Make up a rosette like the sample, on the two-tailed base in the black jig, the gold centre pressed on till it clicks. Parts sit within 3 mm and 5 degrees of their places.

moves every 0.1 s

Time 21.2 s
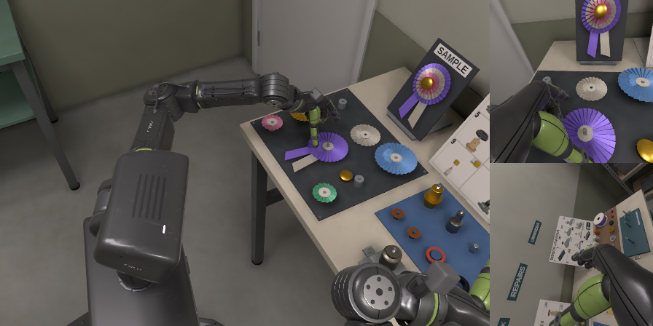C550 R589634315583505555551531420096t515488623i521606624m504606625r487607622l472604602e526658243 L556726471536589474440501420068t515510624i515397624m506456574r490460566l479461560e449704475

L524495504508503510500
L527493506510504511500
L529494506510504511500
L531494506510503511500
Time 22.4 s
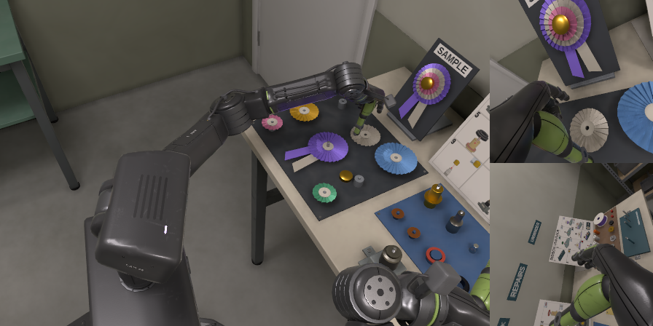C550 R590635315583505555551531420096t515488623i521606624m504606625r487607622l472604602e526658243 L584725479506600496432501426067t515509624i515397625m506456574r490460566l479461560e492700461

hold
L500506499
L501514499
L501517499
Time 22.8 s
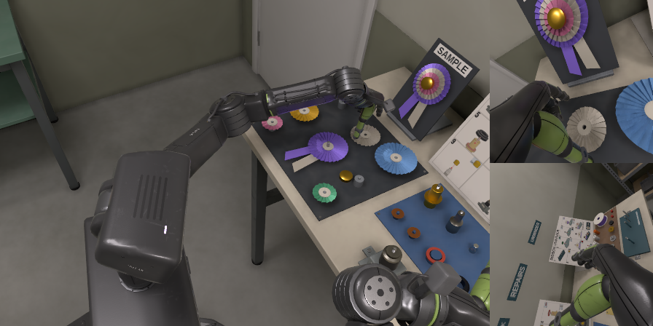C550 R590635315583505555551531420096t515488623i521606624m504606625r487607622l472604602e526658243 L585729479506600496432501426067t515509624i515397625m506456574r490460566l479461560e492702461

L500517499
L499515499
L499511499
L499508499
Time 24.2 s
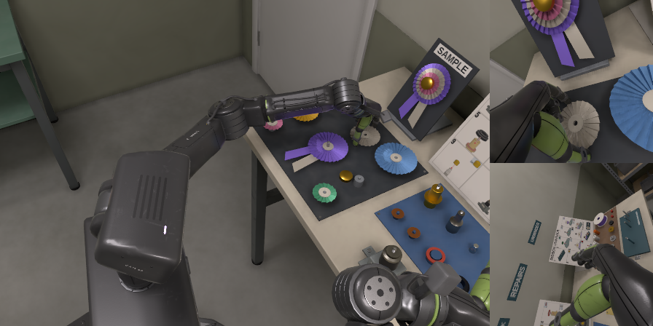C550 R590635314583505555551531420096t515488623i521606624m504606625r487607622l472604602e526658243 L585737479506600496432501426055t515501624i515406626m506456574r490460566l479461560e490706461

Lt500499500i500501500m500500499
Li500499500r500500499l500500499
Lm500500498
Lt500497500i500501500r500499498
Li500502500
Ll501500499
Li500502500
L499498500t501496501
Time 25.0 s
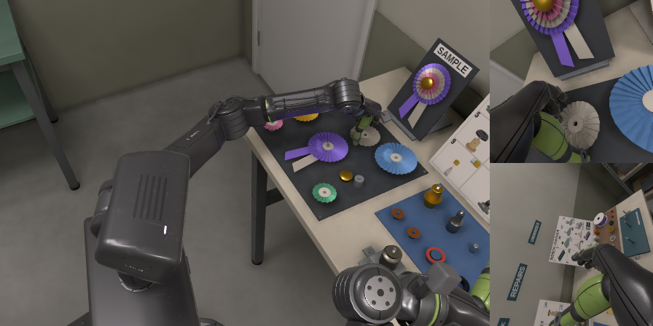C550 R590635315583505555551531420096t515488623i521606624m504606625r487607622l472604602e526658243 L585737479506600496432501426055t515502624i515406625m506456572r490459564l479461558e491706461

L499495500
L500489500
L500483500t500497500
L499482499
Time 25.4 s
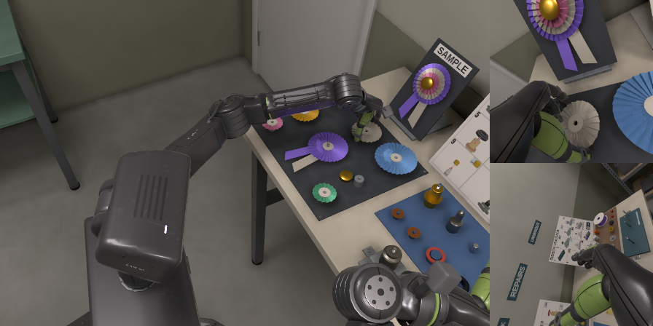C550 R590635315583505555551531420096t515488623i521606624m504606625r487607622l472604602e526658243 L585733479506600496432501426054t515500624i515406625m506456572r490459564l479461558e491704461

L499486499t499498500
L499491499
hold
hold
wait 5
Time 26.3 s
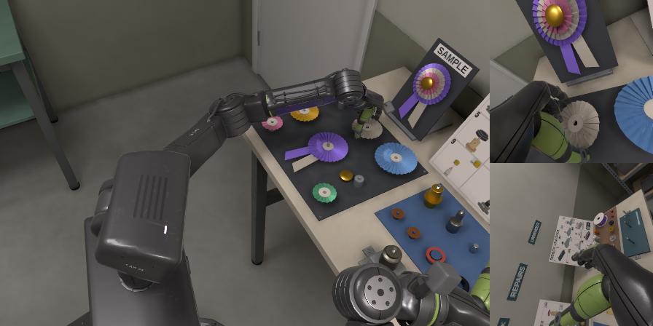C550 R590635315583505555551531420096t515488623i521606624m504606625r487607622l472604602e526658243 L585730479506600496432501426054t514500624i515406625m506456572r490459564l479461558e491702461

L498490499
L495482498
L486483493500498500500
L475489489500497501500
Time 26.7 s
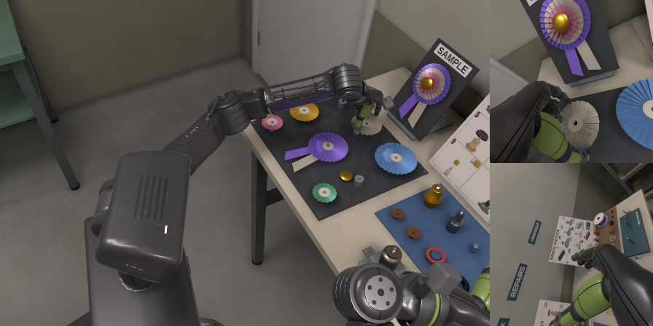C550 R590635315583505555551531420096t515488623i521606624m504606625r487607622l472604602e526658243 L582725477506600496433501426054t514500624i515406625m506456572r490459564l479461558e490701462

L467494487500496501500
L464498485500496500500e471502515
L464500484500496500500
L466500485500497501500
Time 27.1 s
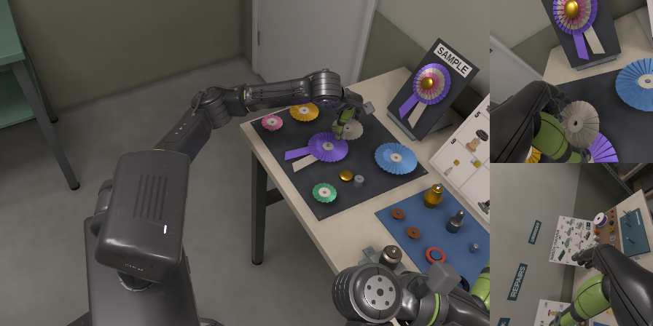C550 R589634315583505555551531420096t515488623i521606624m504606625r487607622l472604602e526658243 L567723471507600497438502422054t514500624i515406625m506456572r490459564l479461558e479702468

L471502487499497501500
L478504490
L486508493
L492510496500499501500
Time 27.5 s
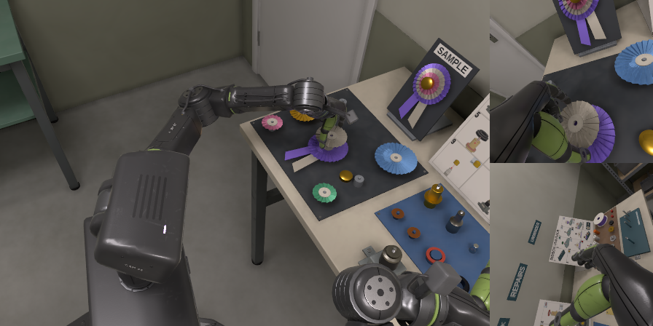C550 R590635315583505555551531420096t515488623i521606624m504606625r487607622l472604602e526658243 L558725467506600497440501420054t514500624i515406625m506456572r490459564l479461558e471703471

L497506498
L499502499
hold
hold
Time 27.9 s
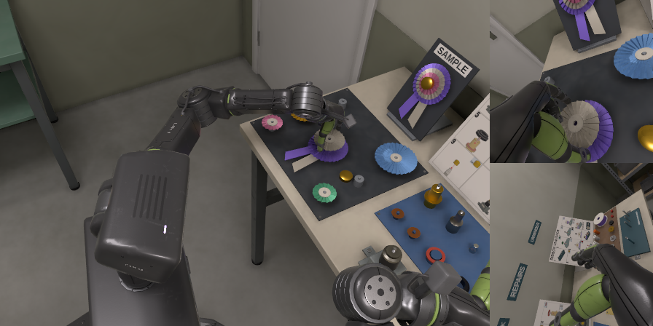C550 R590635315583505555551531420096t515488623i521606624m504606625r487607622l472604602e526658243 L557728466505600497441501420054t514500624i515406625m506456572r490459564l479461558e471704471

L499499499
L499501498
L499503499
L499504500
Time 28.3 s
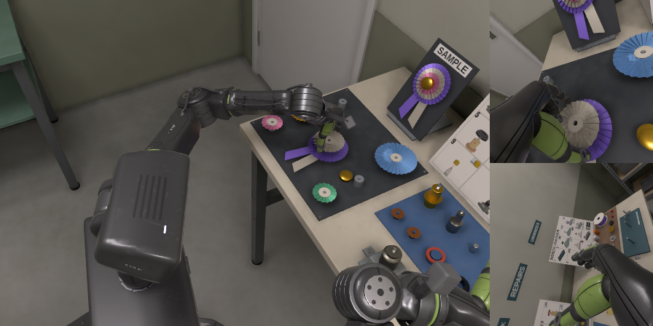C550 R590635315583505555551531420096t515488623i521606624m504606625r487607622l472604602e526658243 L557729466505600497441501420054t514500624i515406625m506456572r490459564l479461558e471704471

L499505500
L499506499
L499506499
L500506500
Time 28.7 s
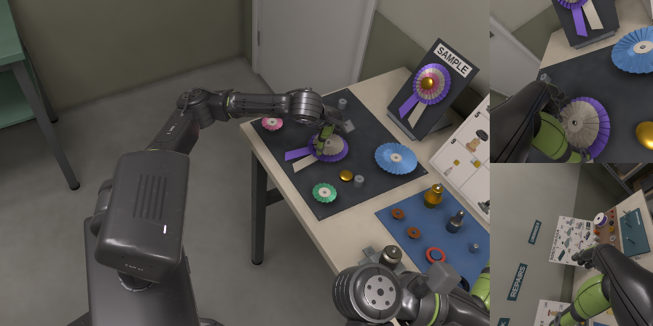C550 R590635315583505555551531420096t515488623i521606624m504606625r487607622l472604602e526658243 L557732466505600497441501420054t514500624i515406625m506456572r490459564l479461558e470705471

L500503500500500499500
L499500499
hold
hold
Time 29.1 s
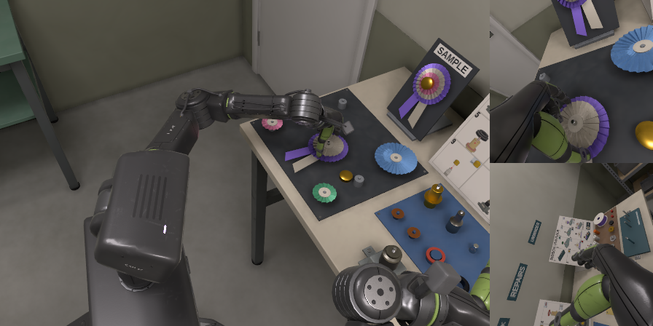C550 R590635315583505555551531420096t515488623i521606624m504606625r487607622l472604602e526658243 L557733466506600497441501420054t515500624i515406625m506456572r490459564l479461558e469706471

Lt501498500
Lt500499500i500501500
Lt500501500i500499500
Lt500504500i500497500
Lt500506500i500495500
Lt500508500i500493500m500500501r500500501l500500501
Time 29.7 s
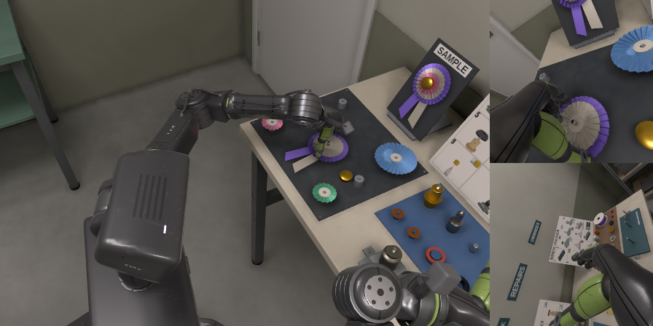C550 R590635315583505555551531420096t515488623i521606624m504606625r487607622l472604602e526658243 L557733466506600497441501420061t515505624i515401625m506456572r490459564l479461558e469706471

Lt500505500
Li500498500m500500502r500500502
Lm500500501
hold
hold
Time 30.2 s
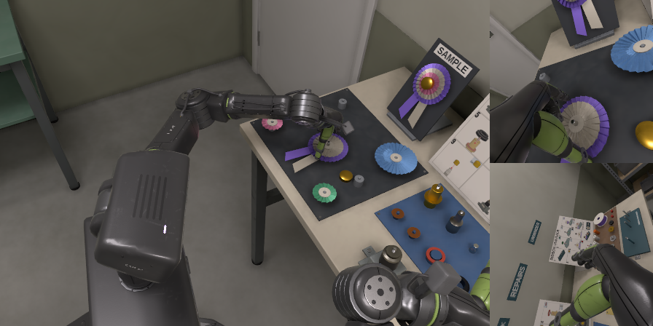C550 R590635315583505555551531420096t515488623i521606624m504606625r487607622l472604602e526658243 L557733466506600497441501420067t514509624i515397625m506456574r490459566l479461559e469706471

L499489500t501494501i500505501
L498479501t501492502i500509502
L489475505498498497500t500482503i500518503m500500498r500500498l500500499
L478478510496496493500t500498499i500503499m500500501r500501500l500500501
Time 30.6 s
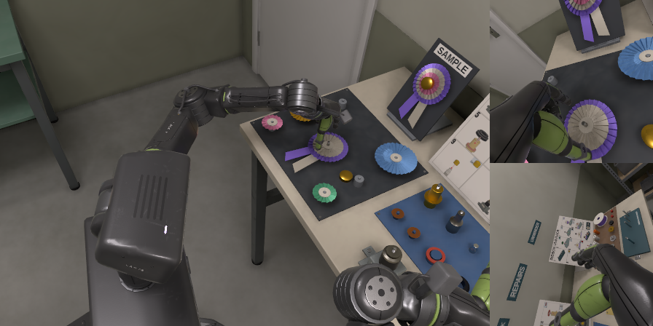C550 R590635315583505555551531420096t515488623i521606624m504606625r487607622l472604602e526658243 L555726467508600496442501419053t515500626i515407627m506456574r490459566l479461559e468704472

L469487516494495489500t500497498m500500501
L462496519492494487500t500506498i500494498r500500501
L460499520491493487500t500499499i500501499
L460499520492493487500t500487501i500516501m500500498r500500499l501500499
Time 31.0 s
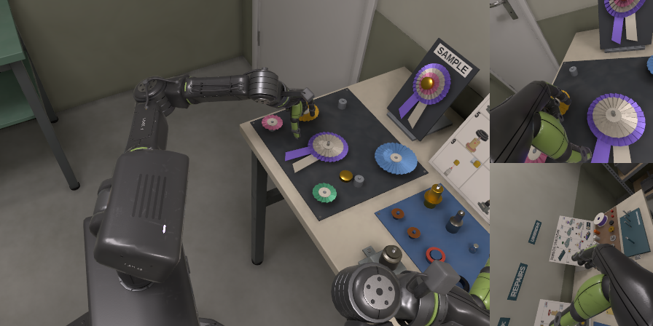C550 R589634315583505555551531420096t515488623i521606624m504606625r487607622l472604602e526658243 L538723476529595486451502413050t515498625i515409625m506456574r490460566l478461560e444700475

L459500520492494487500t500498500i500502500m500500499r500500501
L458501520493494488500m501500500r500500501e433469482
L460502519495495491500m500500501r500500501e446476479
L465504518496497495500
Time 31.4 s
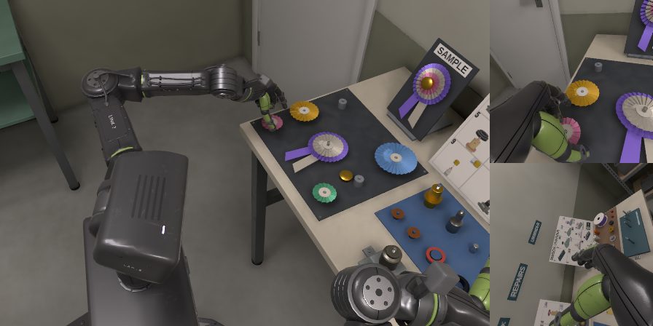C550 R589634315583505555551531420096t515488623i521606624m504606625r487607622l472604602e526658243 L523723483544588482458502409048t515496625i515410625m507456574r490460567l479461559e415687468

L474505514498499498500
L483504509l500500501
L492501504
L498500501
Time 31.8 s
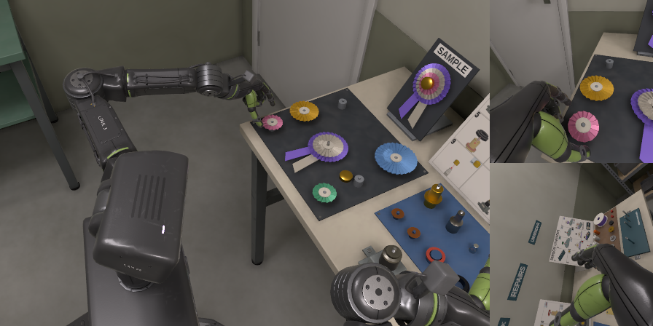C550 R589634315583505555551531420096t515488623i521606624m504606625r487607622l472604602e526658243 L515725488546586480459501409049t515497625i515409625m506456574r490460567l479461560e407683464

hold
Lr500500499
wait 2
L501499499
L502499498
hold
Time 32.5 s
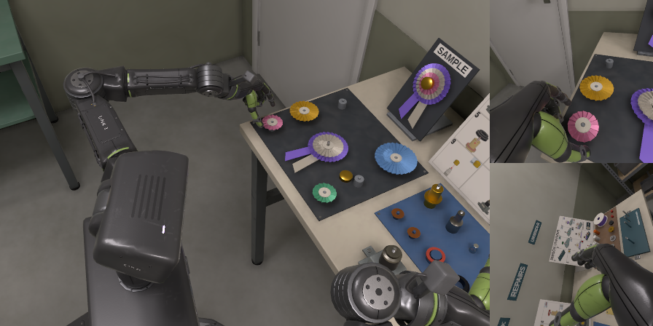C550 R589634315583505555551531420096t515488623i521606624m504606625r487607622l472604602e526658243 L515725488546587480459501409049t515497625i515409625m506456574r490460566l479461560e407683464

hold
hold
L506504499
L511509497
L510512497
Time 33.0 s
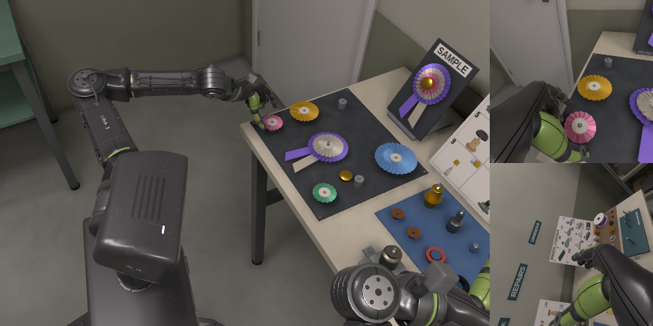C550 R589634315583505555551531420096t515488623i521606624m504606625r487607622l472604602e526658243 L517727487546587480459501409049t515497625i515409625m506456574r490460566l479461560e409684465

L506511498
L503509499
L501506499
L500503499
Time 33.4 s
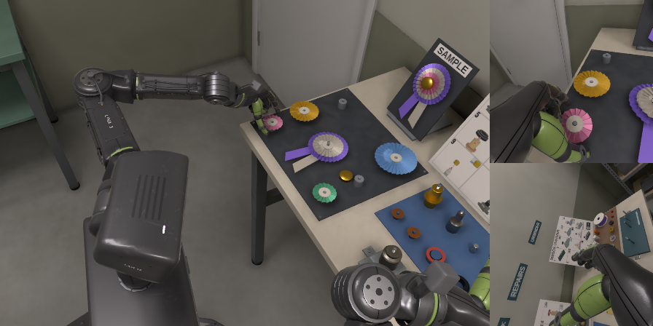C550 R589634315583505555551531420096t515488623i521606624m504606625r487607622l472604602e526658243 L519731487546587480459501409049t515497625i515409625m506456574r490460566l479461560e411685466

hold
hold
hold
Lt500489500i500512500
hold
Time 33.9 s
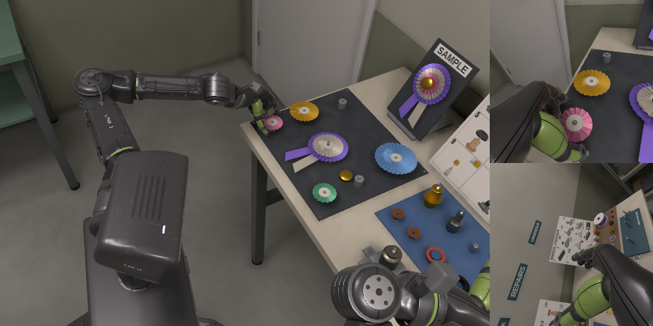C550 R589634315583505555551531420096t515488623i521606624m504606625r487607622l472604602e526658243 L519732487546587480459501409041t515492625i515416625m506456574r490460566l479461560e411685466

Lt500499500i500502500
Lt500495500i500505500m500500498r500500498l500500498
Lt500493500i501508500m500500497r500500497
Lt500492499m500500497r500500497l501500497
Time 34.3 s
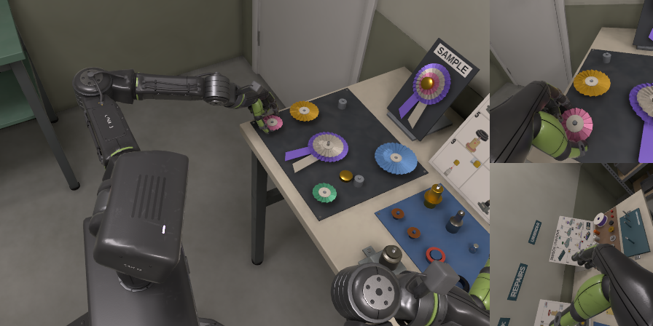C550 R589634315583505555551531420096t515488623i521606624m504606625r487607622l472604602e526658243 L519732487546587480459501409036t515489625i515419626m506456572r490460564l479461558e411685466

Lt501491499i501508499m500500497r500500497l501499497
Li500509499m500500497r500500497
Lm500500497r500500497l500500498
Lm500500497r500500497l500500498
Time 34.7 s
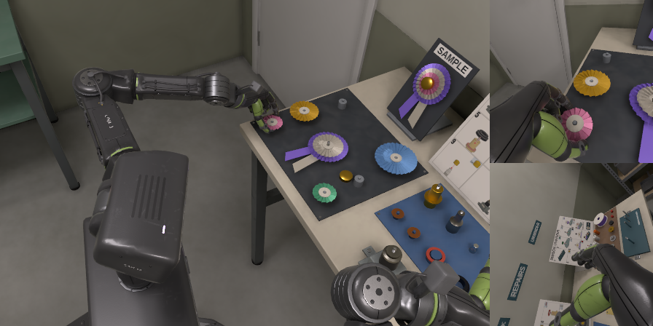C550 R589634315583505555551531420096t515488623i521606624m504606625r487607622l472604602e526658243 L519732487546587480459501409036t516489624i515419625m506456568r490460560l479460555e411685466

hold
Lt499491499m500500497r500499497l500499498
hold
L500498499m500500497l500499498
L500497499
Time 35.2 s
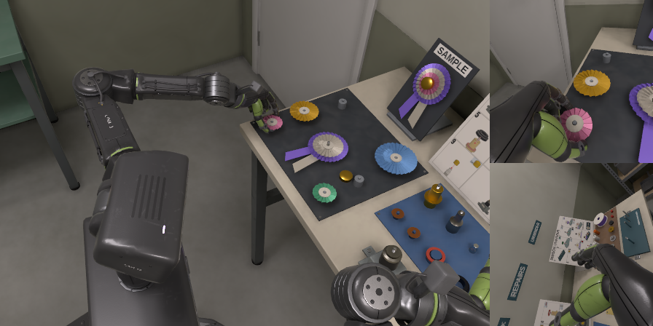C550 R589634315583505555551531420096t515488623i521606624m504606625r487607622l472604602e526658243 L519732487546587480459501409036t515488624i515419625m506456565r490459557l478459553e411685466

L501491499m500499498r499499499
L502483499501501500500
L509482495501502500500
L521488488500503500500t501491500r500498499l500499499
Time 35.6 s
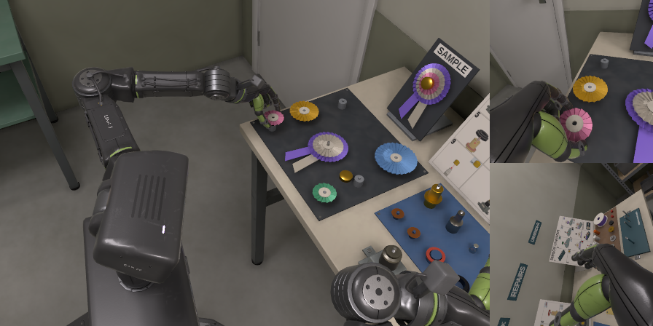C550 R589634315583505555551531420096t515488623i521606624m504606625r487607622l472604602e526658243 L520726486546587480458502409036t515488624i515419625m506455563r490459557l478459552e412685467

L531494483500505500500
L536498481500506500500
L538499480500506500500
L538499479500506500500
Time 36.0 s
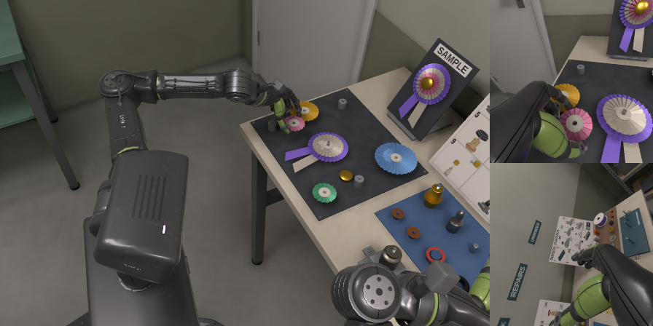C550 R589634315583505555551531420096t515488623i521606624m504606625r487607622l472604602e526658243 L533725479544587477451501413036t515488625i515419625m506455563r490457556l478458551e426692473

L538498480501506500500
L536498480500505500500
L532499482500505499500
L526502485501504499500
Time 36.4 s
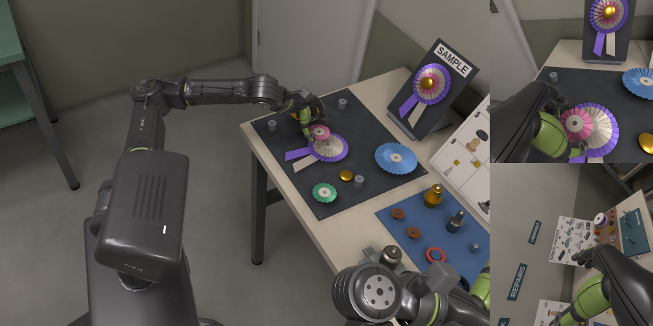C550 R590634315583505555551531420096t515488623i521606624m504606625r487607622l472604602e526658243 L551725469542587472443501418036t515488625i515419625m506455563r490457556l478458551e443700475

L518505490500502500500
L510509494500501500500
L504509497
L501504498500501499500
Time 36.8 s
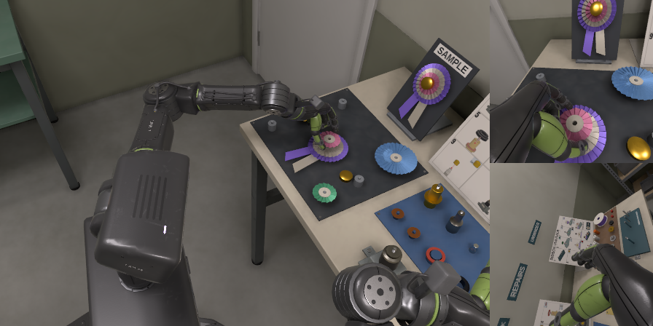C550 R590635315583505555551531420096t515488623i521606624m504606625r487607622l472604602e526658243 L557729467541587472441501419036t515488625i515419625m506455563r490457556l478458551e449703475

hold
L499498499500500500500
hold
hold
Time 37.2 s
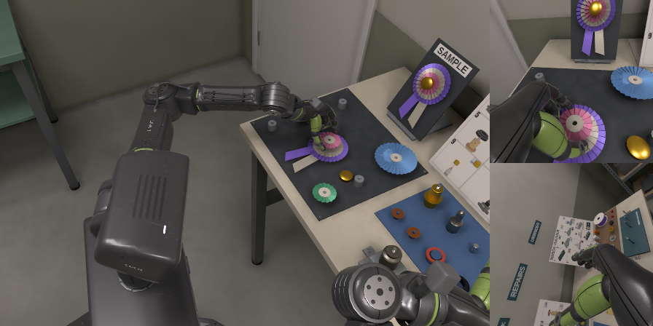C550 R590634315583505555551531420096t515488623i521606624m504606625r487607622l472604602e526658243 L557729466541587471441502419036t515488625i515419625m506455563r490457556l478458551e448703475

hold
hold
L499499500
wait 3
L499500499
L499501499
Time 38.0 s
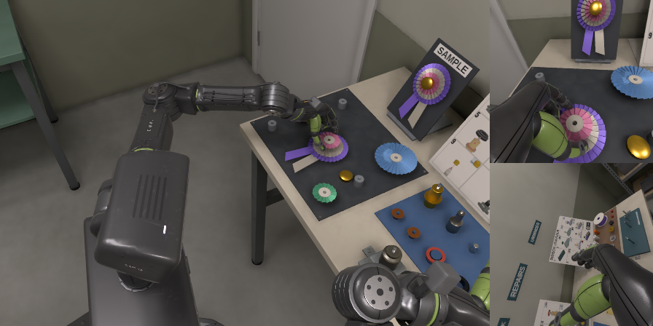C550 R590634315583505555551531420096t515488623i521606624m504606625r487607622l472604602e526658243 L556729466541587471441502420036t515488625i515419625m506455563r490457556l478458551e448703475

L499502499
L500503499
L500504499
L500504500
